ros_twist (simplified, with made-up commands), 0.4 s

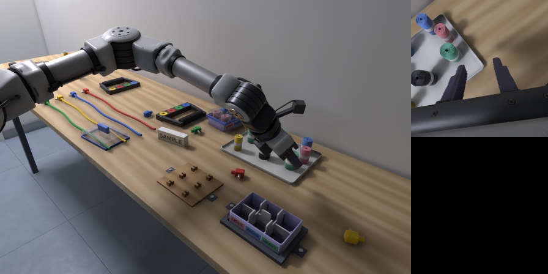R 678 -523 95, 49 -40 -77, -63 -78 1, 44. Base. Camera 67 -637 499, 74 44 -51, 52 -85 1

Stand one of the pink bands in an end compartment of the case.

twist: {linear: {x: 0.214, y: -0.025, z: -0.009}, angular: {x: -0.02, y: -0.05, z: -0.56}}
gripper: {position: 0.044}
cmd_vel: {linear: {x: 0.000, y: 0.000}, angular: {z: 0.000}}
